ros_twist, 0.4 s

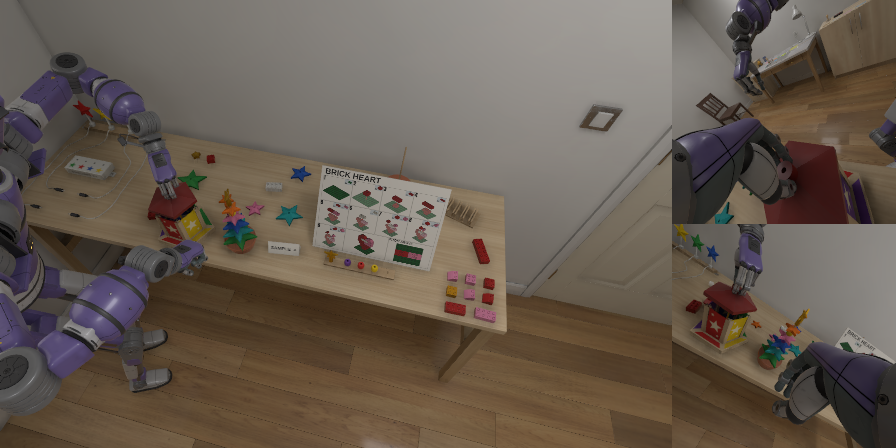R 444 -199 972, 0 -1 -100, 64 77 0, 12, tips 15 34 124, 24 61 125, 6 60 125, -10 40 66. L 404 131 949, -1 -3 -100, -14 99 -3, 19, tips 15 -30 124, 24 -64 125, 6 -64 125, -10 -43 56. Base. Camera 621 -831 1909, 21 55 -80, 94 -34 2

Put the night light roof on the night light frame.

right_twist: {linear: {x: 0.000, y: 0.000, z: 0.000}, angular: {x: 0.00, y: 0.00, z: 0.00}}
right_gripper: {position: 0.013}
right_thumb: {thumb_x: 0.000, thumb_y: 0.000, thumb_z: 0.000}
right_index: {index_x: 0.000, index_y: 0.000, index_z: 0.000}
right_middle: {middle_x: 0.000, middle_y: 0.000, middle_z: 0.000}
right_ring: {ring_x: 0.000, ring_y: 0.000, ring_z: 0.000}
left_twist: {linear: {x: 0.000, y: 0.000, z: -0.063}, angular: {x: 0.00, y: 0.00, z: 0.00}}
left_gripper: {position: 0.005}
left_thumb: {thumb_x: 0.000, thumb_y: 0.000, thumb_z: 0.000}
left_index: {index_x: 0.000, index_y: 0.000, index_z: 0.000}
left_middle: {middle_x: 0.000, middle_y: 0.000, middle_z: 0.000}
left_ring: {ring_x: 0.000, ring_y: 0.000, ring_z: 0.000}
cmd_vel: {linear: {x: 0.000, y: 0.000}, angular: {z: 0.000}}
